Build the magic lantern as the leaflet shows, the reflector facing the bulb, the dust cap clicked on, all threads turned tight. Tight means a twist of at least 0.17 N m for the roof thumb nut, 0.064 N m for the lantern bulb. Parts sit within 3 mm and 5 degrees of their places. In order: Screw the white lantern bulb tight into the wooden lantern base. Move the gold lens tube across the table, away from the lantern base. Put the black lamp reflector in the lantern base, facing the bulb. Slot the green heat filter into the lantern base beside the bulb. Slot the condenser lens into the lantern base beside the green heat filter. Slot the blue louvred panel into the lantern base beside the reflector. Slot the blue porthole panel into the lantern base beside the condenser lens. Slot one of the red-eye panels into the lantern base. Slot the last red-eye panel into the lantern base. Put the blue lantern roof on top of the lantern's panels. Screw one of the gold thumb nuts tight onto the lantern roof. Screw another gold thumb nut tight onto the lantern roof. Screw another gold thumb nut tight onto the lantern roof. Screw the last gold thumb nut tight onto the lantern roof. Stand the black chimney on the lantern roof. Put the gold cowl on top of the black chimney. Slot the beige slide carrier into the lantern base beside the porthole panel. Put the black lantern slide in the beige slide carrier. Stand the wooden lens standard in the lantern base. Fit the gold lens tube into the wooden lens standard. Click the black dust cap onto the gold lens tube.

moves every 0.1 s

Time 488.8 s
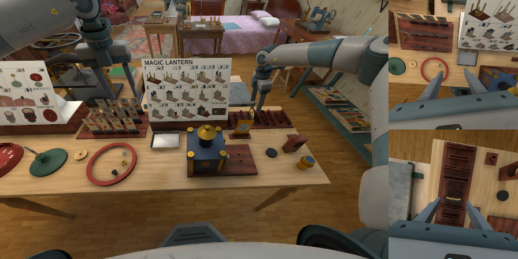C549 R585627403514599501504500400074e614534330 L436581359500600500597500526067e369533309

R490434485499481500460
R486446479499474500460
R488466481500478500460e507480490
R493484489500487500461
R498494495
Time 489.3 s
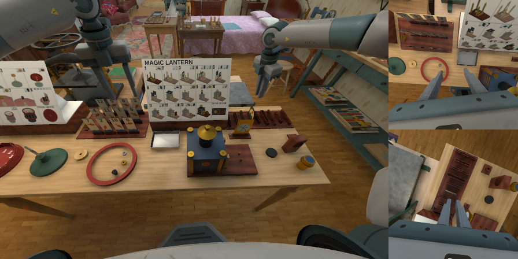C549 R582608399514599504527500404015e618523325 L436580359500600500597500526067e370533309

hold
hold
hold
R500501499500501500540
R502511502500505500540
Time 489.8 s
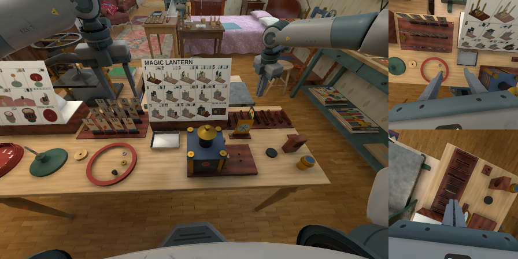C549 R582608398513599504530500404018e618523325 L436581359500600500597500526067e370533309

R505524506500510500540
R508534509500514500540
R509540510500516500540
R509539510500516500522
R507537508500514500500
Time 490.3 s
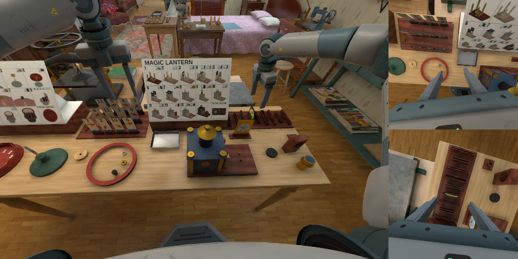C549 R584620401514599501513499401102e616530328 L436581359500600500597500526067e370533309

R505532505501510500500
R503526503501506500500
R502517501
hold
hold
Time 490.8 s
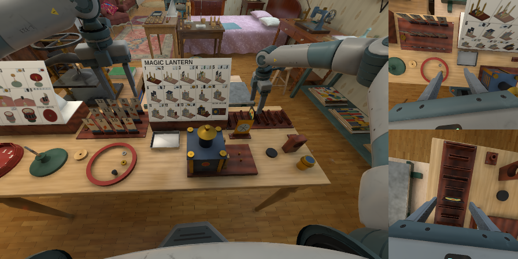C549 R586630403514599500504500400102e614536331 L436581359500600500597500526067e369533309

hold
hold
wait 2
R500506499500500501500
R500513499
R500518499
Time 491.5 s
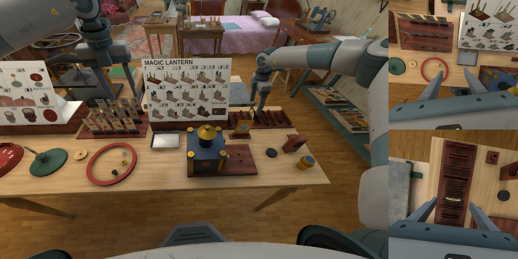C549 R586632403513599500504500400102e614537331 L436581359500600500597500526067e370533309

R500519499500500501500
R500513499
hold
hold
hold
